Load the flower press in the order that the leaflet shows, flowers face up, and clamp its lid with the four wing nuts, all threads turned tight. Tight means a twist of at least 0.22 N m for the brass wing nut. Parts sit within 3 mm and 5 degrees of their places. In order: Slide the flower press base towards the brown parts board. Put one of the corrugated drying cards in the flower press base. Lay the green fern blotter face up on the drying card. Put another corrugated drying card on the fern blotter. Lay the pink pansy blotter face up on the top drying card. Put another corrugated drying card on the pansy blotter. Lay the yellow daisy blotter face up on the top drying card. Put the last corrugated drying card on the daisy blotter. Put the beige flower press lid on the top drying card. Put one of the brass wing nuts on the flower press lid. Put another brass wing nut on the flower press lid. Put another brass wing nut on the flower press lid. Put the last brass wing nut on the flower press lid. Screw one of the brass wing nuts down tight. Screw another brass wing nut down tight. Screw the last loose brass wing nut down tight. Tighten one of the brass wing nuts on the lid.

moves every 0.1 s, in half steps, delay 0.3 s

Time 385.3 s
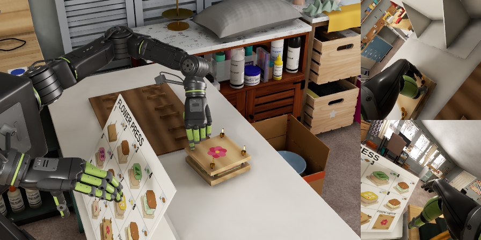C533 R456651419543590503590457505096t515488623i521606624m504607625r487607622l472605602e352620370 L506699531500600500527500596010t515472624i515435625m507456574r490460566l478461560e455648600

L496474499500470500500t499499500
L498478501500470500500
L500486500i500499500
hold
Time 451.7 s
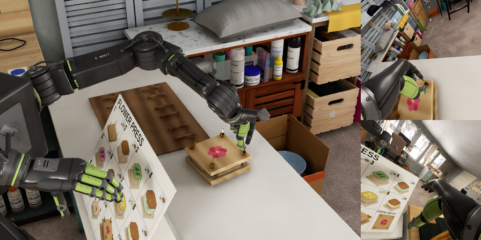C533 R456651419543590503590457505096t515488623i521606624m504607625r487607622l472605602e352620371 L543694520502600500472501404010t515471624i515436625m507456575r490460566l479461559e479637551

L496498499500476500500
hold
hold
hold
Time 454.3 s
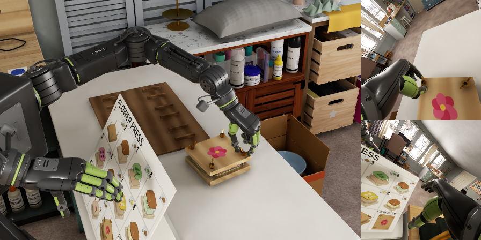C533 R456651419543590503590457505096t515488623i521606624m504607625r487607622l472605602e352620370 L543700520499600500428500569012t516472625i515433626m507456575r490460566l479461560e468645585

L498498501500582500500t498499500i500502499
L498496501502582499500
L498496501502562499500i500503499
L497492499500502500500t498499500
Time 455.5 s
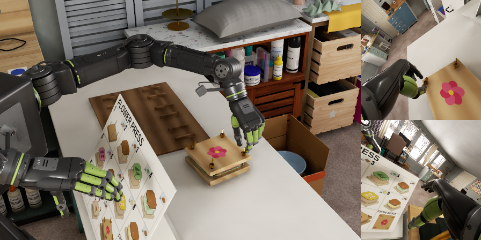C533 R456651419543590503590457505096t515488623i521606624m504607625r487607622l472605602e352620370 L542695520500600501437499578010t514471624i515435625m507456575r490460566l479461560e468647585

L497496499500414500500
L499496498500408500500
L500498500502400499500e530474439
L500496500502392499500
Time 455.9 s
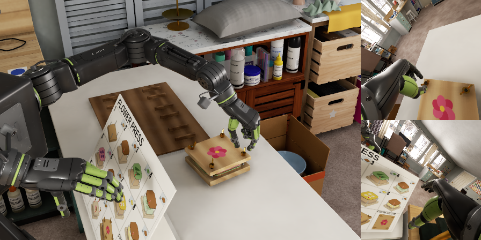C533 R456651419543590503590457505096t515488623i521606624m504607625r487607622l472605602e352620370 L542695520499600500402499521010t515471624i515435625m507456575r490460566l479461560e468642584

L502494499502388499500
L500496500502386499500
L498496501500386500500e532500388
L498496501500392500500
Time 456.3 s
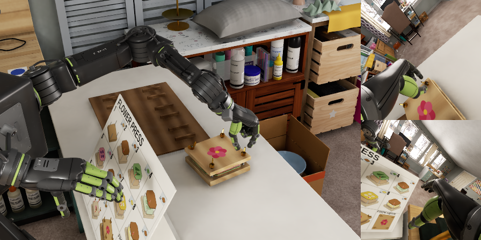C533 R456651419543590503590457505096t515488623i521606624m504607625r487607622l472605602e352620370 L543695520500600500410500456010t515471624i515435625m507456575r490460566l479461560e475639569

L498496501502404499500
L496498501500414500500
L496498501500436500500
L496498499500470500500
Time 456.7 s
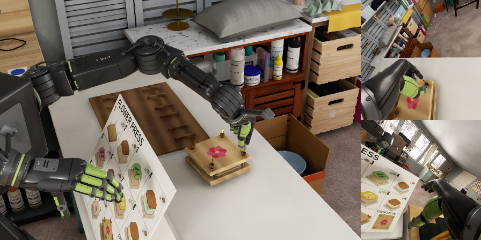C533 R456651419543590503590457505096t515488623i521606624m504607625r487607622l472605602e352620371 L543695520500600500470500405010t515471624i515435625m507456575r490460566l479461560e480640547

hold
hold
L499498503
hold
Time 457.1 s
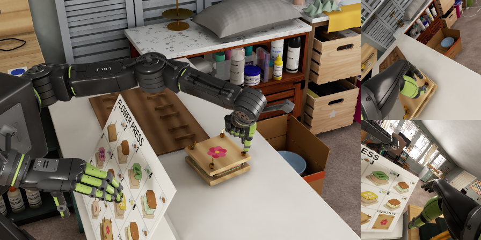C533 R456651419543590503590457505096t515488623i521606624m504607625r487607622l472605602e352620370 L543695519500600500507500400010t515471624i515435625m507456575r490460566l479461560e481643537

hold
hold
hold
L497514499
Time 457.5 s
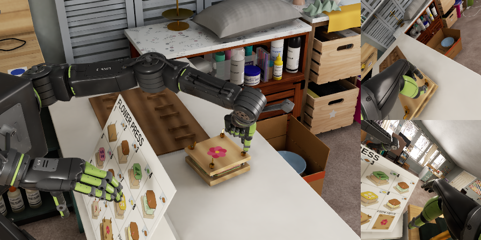C533 R456651419543590503590457505096t515488623i521606624m504607625r487607622l472605602e352620370 L543695520500600500507500400010t515471624i515435625m507456575r490460566l479461560e481644537

L497526497500506500500
L497522499500536500500e501492540
L498508501500568500500
L496504501501588502500i500502500
L496502501499600503500
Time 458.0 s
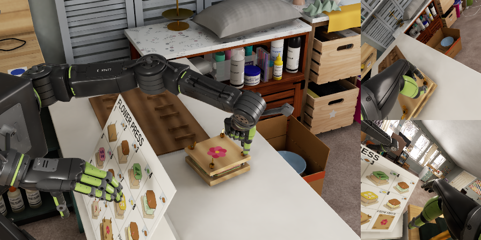C533 R456651419543590503590457505096t515488623i521606624m504607625r487607622l472605602e352620370 L543699519500600500502500400010t515471624i515434625m507456575r490460566l479461560e481644540

L497502499499608503500e475486606
L495500497499612503500
L495500497498612501500i500502500
L496500499498612501500e461512591
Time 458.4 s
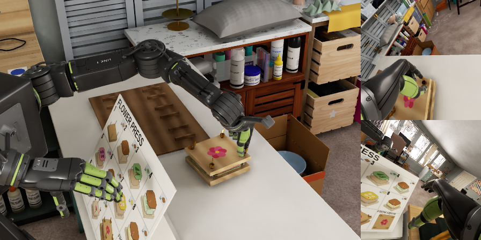C533 R456651419543590503590457505096t515488623i521606624m504607625r487607622l472605602e352620370 L543699519500600500439500421011t515471625i515434626m507456575r490460566l479461560e478640562

L496500499500606500500i501503500
L496498499500594500500i501503499
L497498499498586501500i501504499
L498498501498580501500
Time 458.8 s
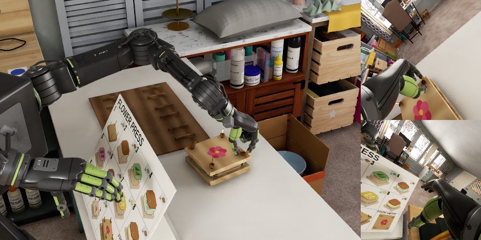C533 R456651419543590503590457505096t515488623i521606624m504607625r487607622l472605602e352621370 L542700520500600501400500501011t515471625i515434626m507456575r490460566l479461560e470642580

L499498503499576498500
L496498501499576498500
L496496501500578500500
L498496501503580501500
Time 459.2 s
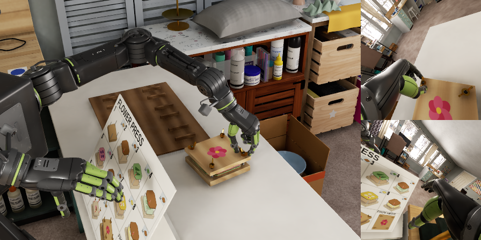C533 R456651419543590503590457505096t515488623i521606624m504607625r487607622l472605602e352620370 L542700519499600500415499552010t515471625i515436625m507456575r490460566l479461560e467646586

L498498501502582499500
L496498501500584500500
L499498503500584500500i500502499
L498494501500558500500
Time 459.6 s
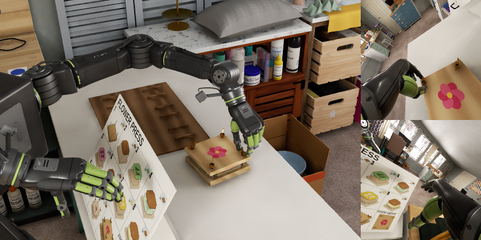C533 R456651419543590503590457505096t515488623i521606624m504607625r487607622l472605602e352620371 L543700520499600501457499590010t515471625i515436625m507456575r490460566l479461560e471650580

L496490499502496499500
L496484501502442499500
L496480501499420498500i500500501e460482577
L496480499497416499500i500499501e462474563
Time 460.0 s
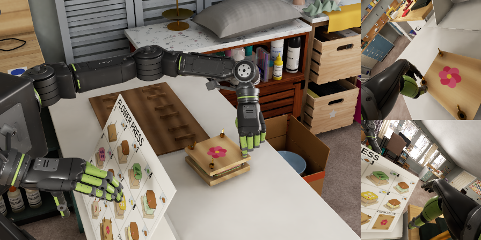C533 R456651419543590503590457505096t515488623i521606624m504607625r487607622l472605602e352620371 L543700519500600500503500600010t516472625i515436625m507456575r490460566l479461560e476652571

L497482497497418499500e469474546
L498488494497420499500i500499500e480478528
L498494494499420498500
L497496497500418500500
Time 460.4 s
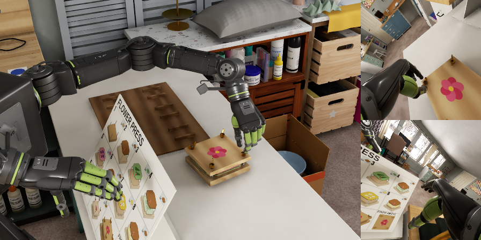C533 R456651419543590503590457505096t515488623i521606624m504607625r487607622l472605602e352620370 L542696520500600501447499585010t515471625i515436626m507456575r490460566l479461560e468647584

L497496499498416501500e504476488
L499496498500416500500
L499496498500408500500
L499496498500396500500e531478437
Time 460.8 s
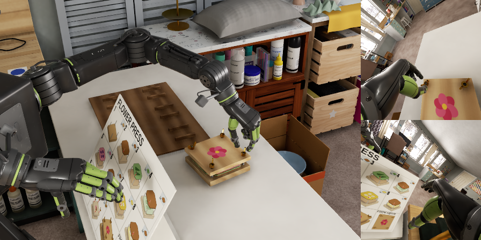C533 R456651419543590503590457505096t515488623i521606624m504607625r487607622l472605602e352620371 L542695519500600500409499540010t515471625i515436626m507456575r490460566l479461560e467643585

L499496498502390499500
L502494499502388499500
L500496500502386499500e535492391
L498496501502386499500
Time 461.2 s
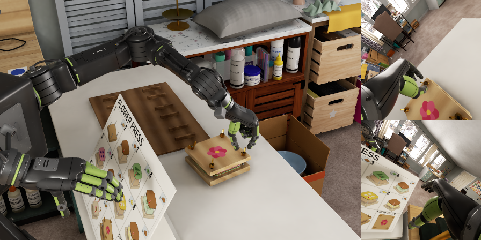C533 R456651419543590503590457505096t515488623i521606624m504607625r487607622l472605602e352620370 L543695519500600499408500461010t515471625i515436626m507456575r490460566l479461560e474639572

L497496499502394499500
L496498499500408500500
L498498501500418500500
L498498501500444500500
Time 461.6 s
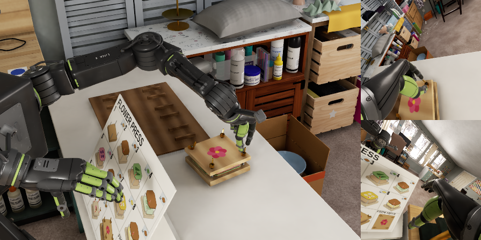C533 R456651419543590503590457505096t515488623i521606624m504607625r487607622l472605602e352620370 L543695519501600500457500410010t515471625i515436626m507456575r490460566l479461560e480639550

L496498499500476500500
L497498503
hold
hold
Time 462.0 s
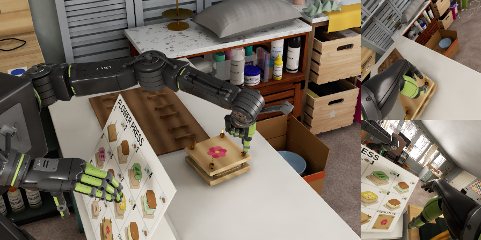C533 R456651419543590503590457505096t515488623i521606624m504607625r487607622l472605602e352620370 L543695519500600500507500400010t515471625i515436626m507456575r490460566l479461560e481643536

hold
hold
hold
hold
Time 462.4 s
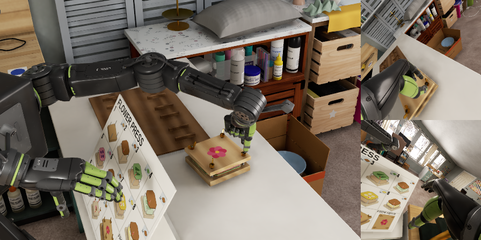C533 R456651419543590503590457505096t515488623i521606624m504607625r487607622l472605602e352620370 L543695519500600500507500400010t515471625i515436626m507456575r490460566l479461560e481643536

L497514499
L497528499500506500500
L496524499500536500500e501492542
L496508501500568500500e495474580
L497502503498588501500e492474594
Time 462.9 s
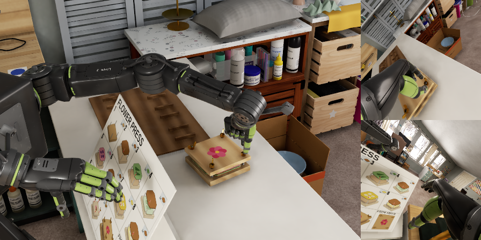C533 R456651419543590503590457505096t515488623i521606624m504607625r487607622l472605602e352620370 L543698519500600500505500400010t515471625i515435626m507456575r490460566l479461560e481645537

L498502501498600501500
L497502499499608503500
L497502497501612502500e469498603
L495500497500612500500i500502499
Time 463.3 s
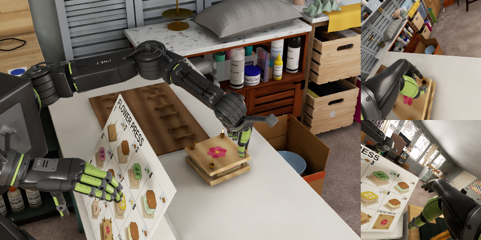C533 R456651419543590503590457505096t515488623i521606624m504607625r487607622l472605602e352620370 L542700519500600500438500421011t515471625i515434626m507456575r490460566l479461560e479640556

L495500497498612501500e461510591
L496500499498606501500
L496498499498594501500
L497498499500586500500i500503500
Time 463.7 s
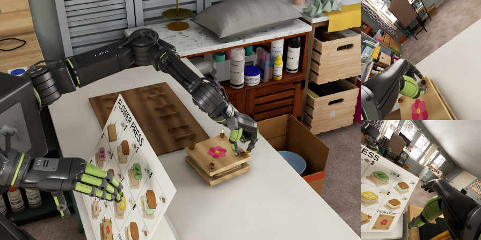C533 R456651419543590503590457505096t515488623i521606624m504607625r487607622l472605602e352620370 L542700519500600500402500482011t515471625i515434625m507456575r490460566l479461560e472641577

L498498501500582500500
L499498503500578500500
L499498503500574500500
L498498501500574500500
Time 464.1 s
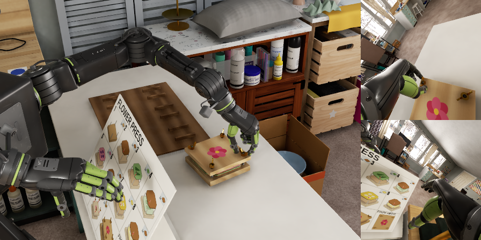C533 R456651419543590503590457505096t515488623i521606624m504607625r487607622l472605602e352620370 L542700519499600500412499547010t515471625i515435625m507456575r490460566l479461560e467645585

L496498501500578500500
L496498501500582500500
L498498501502582499500
L498498501502584499500
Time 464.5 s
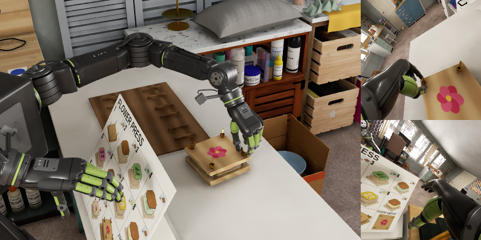C533 R456651419543590503590457505096t515488623i521606624m504607625r487607622l472605602e352620370 L542700520499600500457500590010t515471625i515435626m507456575r490460566l479461560e469649583

L497496499500564500500
L497490499500502500500
L496484501501444497500
L494480502499420498500i500499500e458480582
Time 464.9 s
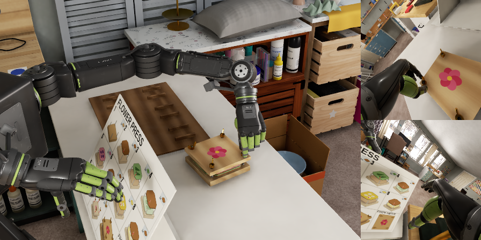C533 R456651419543590503590457505096t515488623i521606624m504607625r487607622l472605602e352620370 L542700519500600500504500600010t515471625i515436625m507456575r490460566l479461560e477652568

L496480499497418499500e462476563
L499482496497418499500e472476543
L499488496497420499500i500499500e479478530
L497492497497422499500e487480517
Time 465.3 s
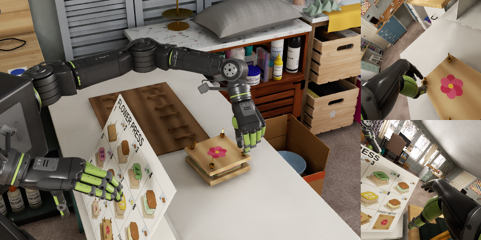C533 R456651419543590503590457505096t515488623i521606624m504607625r487607622l472605602e352620370 L542697520500600500456500590010t515471625i515436625m507456575r490460566l479461560e470649582

L497496497498422501500e495482504
L497496497500418500500
L499496496500416500500e514472472
L499496498500410500500
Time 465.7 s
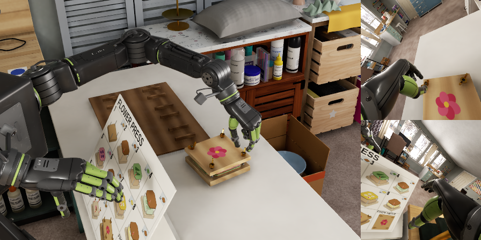C533 R456651419543590503590457505096t515488623i521606624m504607625r487607622l472605602e352620370 L542696519500600500410500543010t515471625i515436625m507456575r490460566l479461560e467644586

L500496500500400500500
L500496500502390499500
L500496500502386499500e539482402
L500496500502386499500
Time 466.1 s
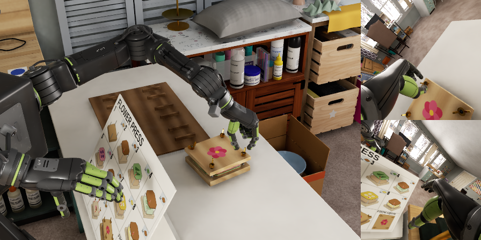C533 R456651419543590503590457505096t515488623i521606624m504607625r487607622l472605602e352620370 L542695519500600499403500475010t515471625i515436625m507456575r490460566l479461560e471640578

L500494500500386500500
L498496501500392500500e525512388
L496498501500404500500
L498496501500412500500
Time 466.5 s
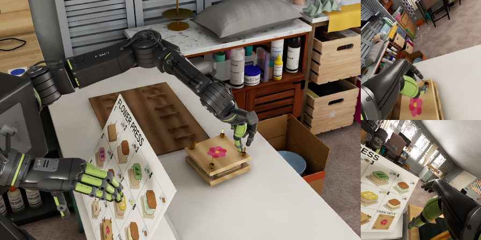C533 R456651419543590503590457505096t515488623i521606624m504607625r487607622l472605602e352620371 L543695519501600499445500417010t515471625i515436625m507456575r490460566l479461560e478638557

L496498501500438500500
L496498499500472500500
hold
hold
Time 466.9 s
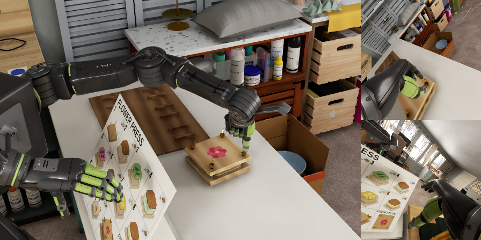C533 R456651419543590503590457505096t515488623i521606624m504607625r487607622l472605602e352620371 L543695519500600500506500400010t515471625i515436625m507456575r490460566l479461560e481642538

hold
hold
hold
hold
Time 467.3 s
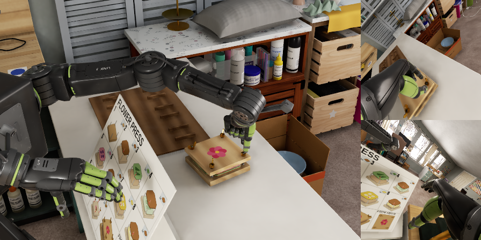C533 R456651419543590503590457505096t515488623i521606624m504607625r487607622l472605602e352620370 L543695519500600500507500400010t515471625i515436625m507456575r490460566l479461560e481643537

L498514501
L498528501501506502500
L498524501501536502500e500492536
L498510501500568500500e495470573
L497502503500588500500e490470594
L496502501499600503500
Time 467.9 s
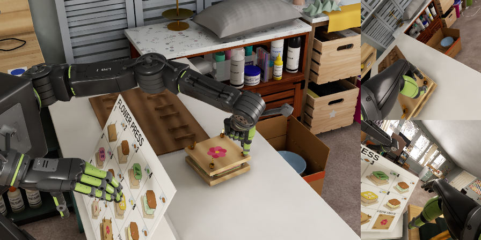C533 R456651419543590503590457505096t515488623i521606624m504607625r487607622l472605602e352620370 L543699519499600500502500400010t515471625i515435625m507456575r490460566l479461560e481643540

L496502499499608503500e476484603
L495502497499612503500i500502500
L495500497499612503500
L495500497498612501500e463512591
